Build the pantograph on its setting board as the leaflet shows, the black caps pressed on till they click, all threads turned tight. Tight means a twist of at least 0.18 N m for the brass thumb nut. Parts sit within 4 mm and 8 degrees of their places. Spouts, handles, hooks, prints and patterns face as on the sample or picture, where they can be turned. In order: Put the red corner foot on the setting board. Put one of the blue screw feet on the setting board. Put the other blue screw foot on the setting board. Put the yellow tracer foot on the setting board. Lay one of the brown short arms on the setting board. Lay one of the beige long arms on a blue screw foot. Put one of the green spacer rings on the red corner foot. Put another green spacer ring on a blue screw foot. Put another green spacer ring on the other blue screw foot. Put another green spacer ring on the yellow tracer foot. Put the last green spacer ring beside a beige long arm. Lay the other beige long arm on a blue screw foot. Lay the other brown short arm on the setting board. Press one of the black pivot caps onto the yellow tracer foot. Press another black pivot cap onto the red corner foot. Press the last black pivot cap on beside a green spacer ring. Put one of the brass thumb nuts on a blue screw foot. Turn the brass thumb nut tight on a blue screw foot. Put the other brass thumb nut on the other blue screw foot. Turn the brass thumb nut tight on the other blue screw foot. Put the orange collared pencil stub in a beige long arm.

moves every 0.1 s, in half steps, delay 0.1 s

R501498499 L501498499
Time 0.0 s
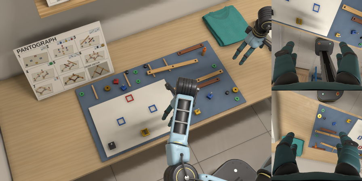C564 R618780432500600500423500436112t519434631i519566631m481566631r481434631e692736414 L540792367500600500577500564112t519566631i519434631m481434631r481566631e533748291

B502502499
B506508496
R500500497 B512516491
B518525486
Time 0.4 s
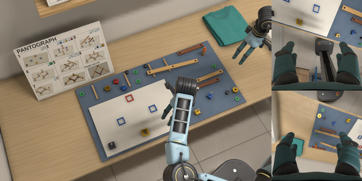C564 R618780432500600500423500436112t519434631i519566631m481566631r481434631e691736414 L539791368500600500577500564112t519566631i519434631m481434631r481566631e531748292

B525532483
B530538479
B534544476
L501500498 B538548473
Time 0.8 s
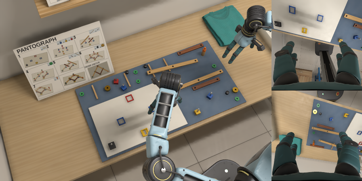C564 R606780433500600500419500441112t519434631i519566631m481566631r481434631e680736412 L524792373501600500580500559112t519566631i519434631m481434631r481566631e515748297

B541551472
B542554470
B543555470
B543555470
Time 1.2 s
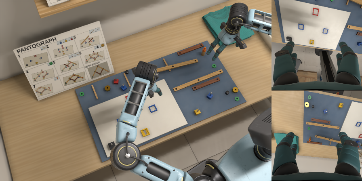C564 R590780436500600500415500448112t519434631i519566631m481566631r481434631e662737409 L503792384500600500585500552112t519566631i519434631m481434631r481566631e487748308

B542553471
B540550472
B537546474
B532541477
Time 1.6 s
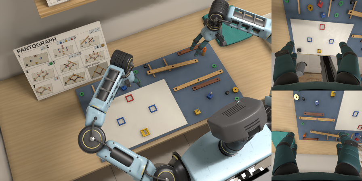C564 R572780441500600500411500455112t519434631i519566631m481566631r481434631e643736407 L481792396501600500589499545112t519566631i519434631m481434631r481566631e460748322

B527536480
B522529484
B517522488
B511514492
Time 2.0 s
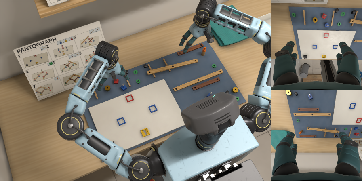C564 R562780445500600500408500460112t519434631i519566631m481566631r481434631e630736407 L469792404501600500592499540112t519566631i519434631m481434631r481566631e441748333

hold
hold
hold
hold
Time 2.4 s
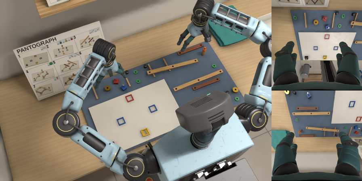C564 R561780445500600500408500461112t519434631i519566631m481566631r481434631e627736407 L467792406500600500592500539112t519566631i519434631m481434631r481566631e437748336

hold
hold
Rt500512500i500488500m500488500r500512500 L499504502500492500500t500488500i500512500m500512500r500488500
L505506503500482500500
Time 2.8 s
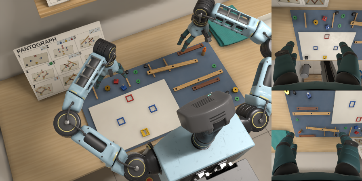C564 R561780446500600500408500461112t519434631i519566631m481566631r481434631e627737407 L467792406501600500592500539112t519566631i519434631m481434631r481566631e438748336

Rt500511500i500489500m500489500r500511500 L510510507500468500500t500489500i500511500m500511500r500489500
Rt500510499i500490499m500490499r500510499 L512516513500458500500t500489499i500510499m500510499r500490499
Rt500511500i500490500m500490500r500510500 L510520516500452500500t500489500i500511500m500511500r500489500
Rt500511500i500489500m500489500r500511500 L509522518502448501500t500489500i500511500m500511500r500489500
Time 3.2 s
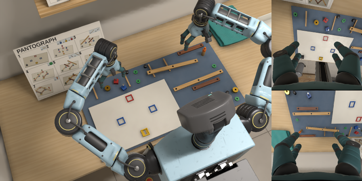C564 R561780445500600500408500461086t519450631i519552631m481552631r481448631e627736407 L468794408501600499584500554086t519550631i519448631m481448631r481552631e438748338

Rt500512500i500489500m500489500r500511500 L509520518502448501500t500488500i500512500m500512500r500488500
Rt500512500i500489500m500489500r500511500 L509520518502448501500t500488500i500511500m500511500r500488500
Rt500511500i500489500m500489500r500511500 L509520518500448500500t500488500i500511500m500511500r500489500
Rt500512500i500489500m500489500r500511500 L509522518500448500500t500488500i500512500m500512500r500488500
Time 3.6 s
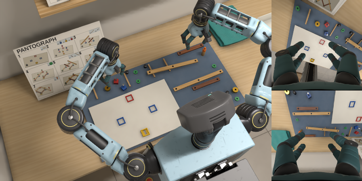C564 R561780445500600500408500461063t519462631i519541631m481541631r481459631e627736407 L470797411500600500568500573062t519538631i519459631m481459631r481540631e440749340

Rt500507500i500488500m500488500r500512500 L508522520500448500500t500493500i500512500m500512500r500488500
Rt500505500i500490500m500490500r500510500 L508522520502448501500t500495500i500507500m500507500r500494500
Rt500504500i500494500m500494500r500506500 L508520520502448501500t500497500i500505500m500505500r500495500
Rt500503499i500496499m500496499r500504499 L506520519502448501500t500497499i500504499m500504499r500496499
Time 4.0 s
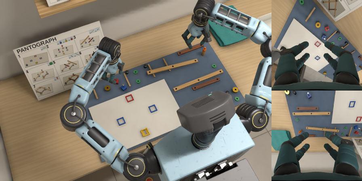C564 R561780446500600500408500461038t519473631i519527632m481527632r481473632e627736407 L471801415500600500541500591039t519527631i519472631m481472631r481528631e442750343

Rt500509498i500489497m500489497r500511497 L505520521500448500500t500492498i500512497m500512497r500488497e517498520
Rt500501500i500498500m500498500r500502500 L505520521501448498500t500497499i500504499m500504499r500496499e515502519
L504520522501448498500t500494499i500509498m500509498r500491498e517500520
L504520520502448501500t500503501i500496501m500496501r500504501e515504519
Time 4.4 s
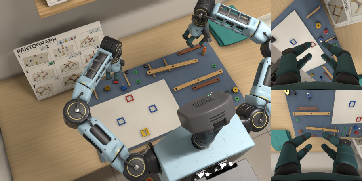C564 R561780445500600500408500461027t519478630i519521630m481521630r481479630e627736407 L472804418501600500513500599026t519521630i519479630m481479630r481521630e444750346

L501522521502448501500
L502520519502448501500
Ri500501500m500501500r500499500 L501520521500448500500
L501520521500448500500
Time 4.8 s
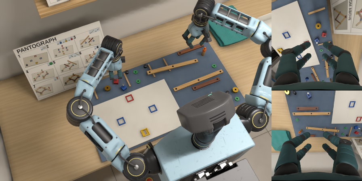C564 R561780445500600500408500461032t519476631i519524631m481524631r481476631e627736407 L472808422500600500485500599032t519524631i519476631m481476631r481524631e446751349

L501522521500448500500
L501522521502448501500
L499520520502448501500
L497520519502448501500
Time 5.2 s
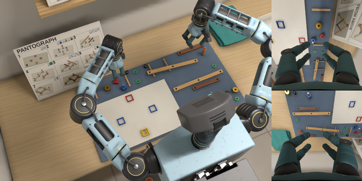C564 R561780446500600500408500461032t519476631i519524631m481524631r481476631e627736407 L472812426500600500457500590032t519524631i519476631m481476631r481524631e448752352

L497520519500448500500
L497522519500448500500
L497522519500448500500
L498520517502448501500
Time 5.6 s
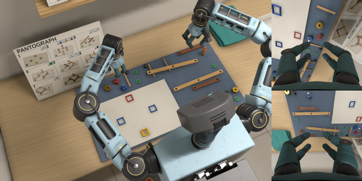C564 R561780445500600500408500461032t519476631i519524631m481524631r481476631e627736407 L472815429500600500433501574032t519524631i519476631m481476631r481525631e451754355

L496520516502448501500
L496520516502448501500
L496522516500448500500
L495524515500448500500
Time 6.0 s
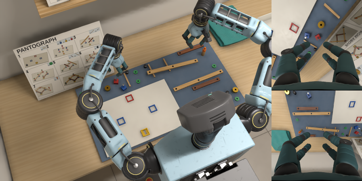C564 R561780445500600500408500461032t519476631i519524631m481524631r481476631e627736407 L471818432500600500415500552032t519524631i519476631m481476631r481525631e453756357

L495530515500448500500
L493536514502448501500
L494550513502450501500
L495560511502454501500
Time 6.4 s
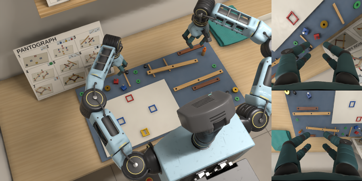C564 R561780446500600500408500461032t519476631i519524631m481524631r481476631e627736407 L470823435500600500403500526032t519524631i519476631m481476631r481525631e456758360

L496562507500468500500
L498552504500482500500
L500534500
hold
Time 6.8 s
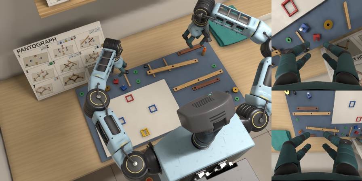C564 R561780446500600500408500461032t519476631i519524631m481524631r481476631e627736407 L470832437500600499400500509032t519524631i519476631m481476631r481525631e459763362

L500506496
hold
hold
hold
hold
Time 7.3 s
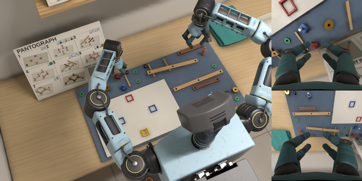C564 R561780446500600500408500461032t519476631i519524631m481524631r481476631e627736407 L470834437500600499400500508032t519524631i519476631m481476631r481525631e459764362

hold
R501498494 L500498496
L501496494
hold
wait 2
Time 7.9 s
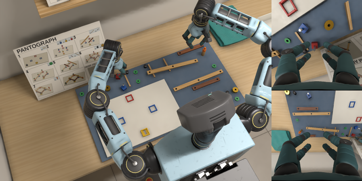C564 R561780445500600500408500461032t519476631i519524631m481524631r481476631e627736407 L470834436500600500400500508032t519524631i519476631m481476631r481525631e459764362

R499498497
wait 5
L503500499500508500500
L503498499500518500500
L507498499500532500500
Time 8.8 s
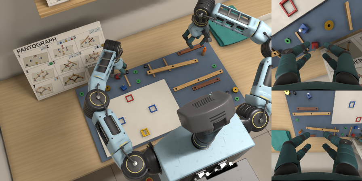C564 R561779445500600500408500461032t519476631i519524631m481524631r481476631e627736407 L470834436500600500400500509032t519524631i519476631m481476631r481525631e459764362

L507496499501542498500
L510496498501548498500
L510496498500550500500
L510496498502552501500
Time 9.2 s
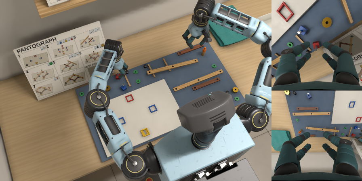C564 R561780445500600500408500461032t519476631i519524631m481524631r481476631e627736407 L471834437500600500404501529032t519524631i519476631m481476631r481525631e459764362

L510496498502552501500
L508496497500552500500
L508496497500552500500
L509498496500552500500
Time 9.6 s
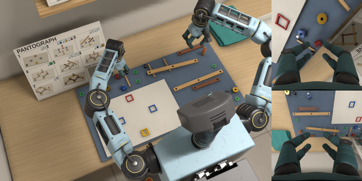C564 R561780445500600500408500461032t519476631i519524631m481524631r481476631e627736407 L472833437500600500416500554032t519524631i519476631m481476631r481525631e459764362

L507498495500552500500
L507498495500550500500
L505496494500550500500
L505496494500550500500
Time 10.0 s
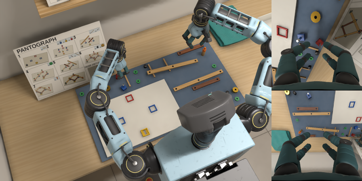C564 R561780445500600500408500461032t519476631i519524631m481524631r481476631e627736407 L474833437500600500435500576032t519524631i519476631m481476631r481525631e459764362

L505496494500552500500
L505496494500552500500
L505496494500552500500
L504496493500552500500
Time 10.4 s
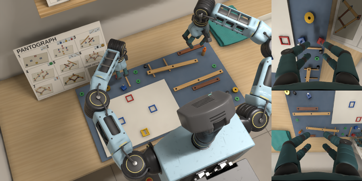C564 R561780445500600500408500461032t519476631i519524631m481524631r481476631e627736407 L475833436500600500459500591032t519524631i519476631m481476631r481525631e459764362

L504496493500552500500
L502498492500552500500
L502498492500552500500
L501498494500550500500
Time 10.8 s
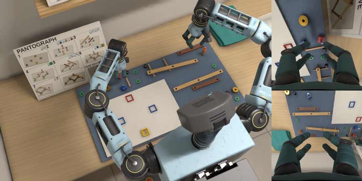C564 R561780445500600500408500461032t519476631i519524631m481524631r481476631e627736407 L475832435500600500486500599032t519524631i519476631m481476631r481525631e458764361

L501496494500550500500
L501496494500552500500
L501496494501552498500
L499496493501552498500e498496499
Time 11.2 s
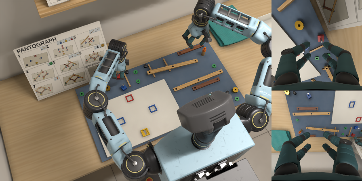C564 R561780445500600500408500461032t519476631i519524631m481524631r481476631e627736407 L475832435500600500514500599032t519524631i519476631m481476631r481525631e458764361

L499496493500552500500
L496496494500552500500
L496496494500552500500
L496496494500550500500
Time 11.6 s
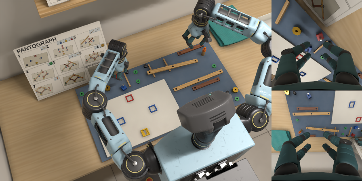C564 R561779445500600500408500461032t519476631i519524631m481524631r481476631e627736407 L475832434500600500542500591032t519524631i519476631m481476631r481525631e457764361

L496496494500550500500
L496496496500550500500
L496498496500552500500
L496498496500552500500
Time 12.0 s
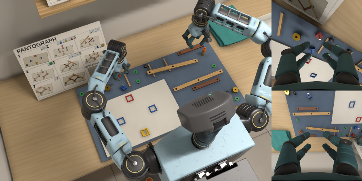C564 R561780445500600500408500461032t519476631i519524631m481524631r481476631e627736407 L475831434500600500566500575032t519524631i519476631m481476631r481525631e456764360

L496498496500552500500
L495496497500552500500
L495496497500552500500
L495496497500552500500
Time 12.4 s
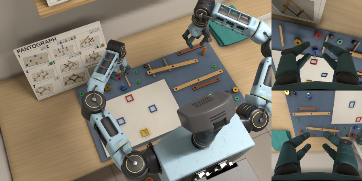C564 R561780445500600500408500461032t519476631i519524631m481524631r481476631e627736407 L474831434500600500584500554032t519524631i519476631m481476631r481525631e456764360

L494498499500552500500
L492498498500552500500
L494500499500550500500
L494504499500550500500
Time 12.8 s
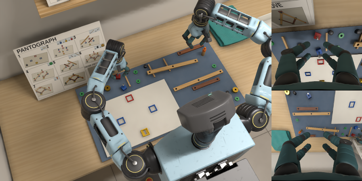C564 R561780445500600500408500461032t519476631i519524631m481524631r481476631e627736407 L473831434500600500596500527032t519524631i519476631m481476631r481525631e456764360

L494508499500546500500
L496514500500534500500
L496516498500522500500
L498514499
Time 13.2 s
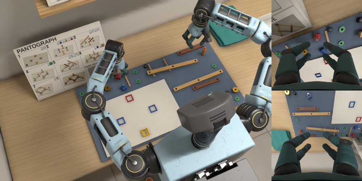C564 R561780445500600500408500461032t519476631i519524631m481524631r481476631e627736407 L472832434500600500600500502032t519524631i519476631m481476631r481525631e456765360

hold
hold
hold
hold
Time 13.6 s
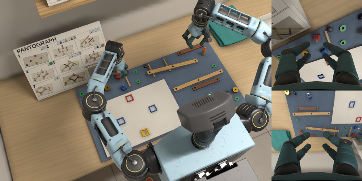C564 R561780445500600500408500461032t519476631i519524631m481524631r481476631e627736407 L472834434500600499600500498032t519524631i519476631m481476631r481525631e456766360

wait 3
L502508496
L502520496
L502536496500498500500
L499548497
L499552497
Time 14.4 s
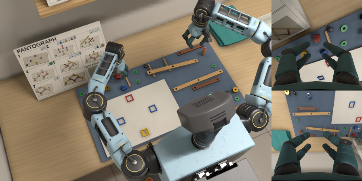C564 R561779445500600500408500461032t519476631i519524631m481524631r481476631e627736407 L472837434500600499600500498032t519524631i519476631m481476631r481525631e457768360

L500550496
L502542496
L502530496
L501518498
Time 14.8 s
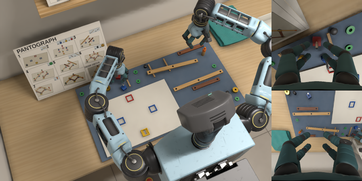C564 R561780445500600500408500461032t519476631i519524631m481524631r481476631e627736407 L472845434500600499600500499032t519524631i519476631m481476631r481525631e458772361

hold
L499502497
hold
hold
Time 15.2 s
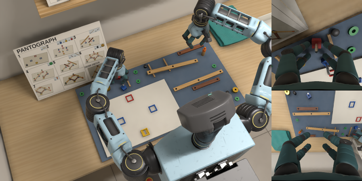C564 R561780445500600500408500461032t519476631i519524631m481524631r481476631e627736407 L472847434500600499600500499032t519524631i519476631m481476631r481525631e459773361

Lt500496500i500504500m500504500r500496500
hold
Lt500496500i500504500m500504500r500496500
Lt500496500i500504500m500504500r500496500
Lt500496500i500504500m500504500r500496500
Lt500496500i500504500m500504500r500496500
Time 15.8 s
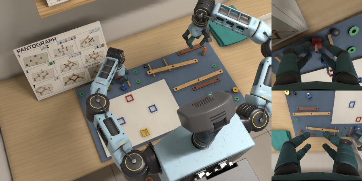C564 R561780445500600500408500461032t519476631i519524631m481524631r481476631e627736407 L472847434500600499600500499024t519520631i519480631m481480631r481520631e459773361

Lt500501500i500499500m500504500r500496500
Lm500504500r500496500
Lm500504500r500496500
Lm500504500r500496500
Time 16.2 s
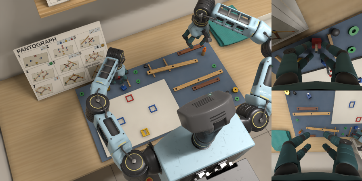C564 R561780445500600500408500461032t519476631i519524631m481524631r481476631e627736407 L472847434500600499600500499023t519519631i519480631m481484631r481516631e459773361

Lm500504500r500496500
Lm500504500r500496500
Lm500499500r500501500
Lt500495499i500507498m500505498r500495498
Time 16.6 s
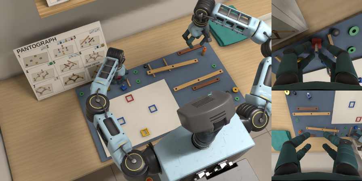C564 R561780445500600500408500461032t519476631i519524631m481524631r481476631e627736407 L472847434500600499600500499024t519519631i519479631m481489631r481511631e459773361

Lt500496500i500504500m500504500r500496500
Lt500496500i500504500
Lt500501500i500499500
Li500499500m500503501r500497501
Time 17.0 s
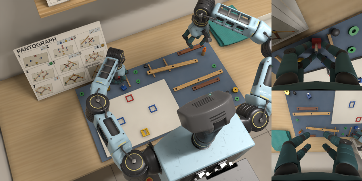C564 R561779445500600500408500461032t519476631i519524631m481524631r481476631e627736407 L472847434500600499600500499022t519518631i519480631m481492631r481508631e459773361

Lt500498499i500502499m500501500r500499500
Lt500493498i500509497m500506497r500494497
Lt500489497i500515495m500512494r500489494
Lt500488496i500518494m500515492r500486492
L500492496
L500482496t500490496m500513493
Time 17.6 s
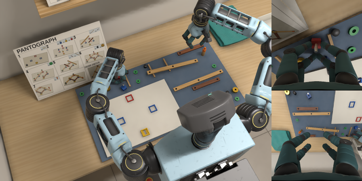C564 R561780445500600500408500461032t519476631i519524631m481524631r481476631e627736407 L472847434500600499600500499019t519516631i519481631m481494630r481506630e459773361

L502462492503498499500
L507438486503494499500
L517424466500488500500
L531422442500480500500
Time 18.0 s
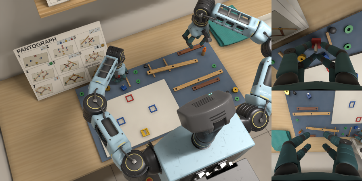C564 R561780445500600500408500461032t519476631i519524631m481524631r481476631e627736407 L473841433500600500600500500019t519516630i519481631m481495630r481506630e456770360

L544436417500470500500e449450459
L556456398500462500500
L558478388498458499500
L562496386498458499500
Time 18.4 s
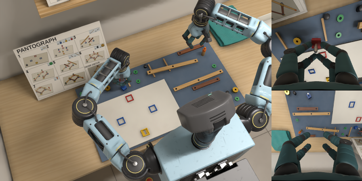C564 R561780445500600500408500461032t519476631i519524631m481524631r481476631e627736407 L479831421499600501599500516019t519516630i519481631m481495630r481506630e448762353

L557516396496462498500
L548538414496468498500
L533548438499476497500
L519548462
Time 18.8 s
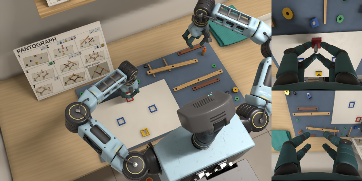C564 R561779445500600500408500461032t519476631i519524631m481524631r481476631e627736407 L488834406499600500594500535019t519516630i519481631m481495630r481506630e442761347

L510536480
L504522491498498499500
hold
hold
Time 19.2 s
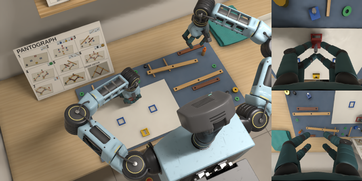C564 R561780445500600500408500461032t519476631i519524631m481524631r481476631e627736407 L490840403500600500592500539019t519516630i519481631m481495630r481506630e442763346

hold
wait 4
L500506500
L499512502
L499518502
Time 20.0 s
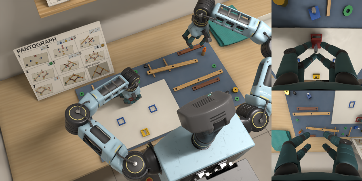C564 R561779445500600500408500461032t519476631i519524631m481524631r481476631e627736407 L490841403500600500592500539019t519516630i519481631m481495630r481506630e442764347

L497518501
L498518499
L499514497
L501510498
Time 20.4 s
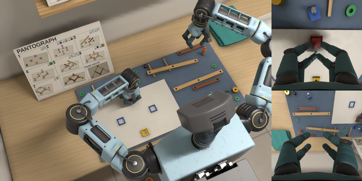C564 R561780445500600500408500461032t519476631i519524631m481524631r481476631e627736407 L489844403500600500592500539019t519516630i519481631m481495630r481506630e442765347

hold
hold
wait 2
Lt500495499i500509497m500507497r500493497
Lt501500500i500501500m500501500r500501500
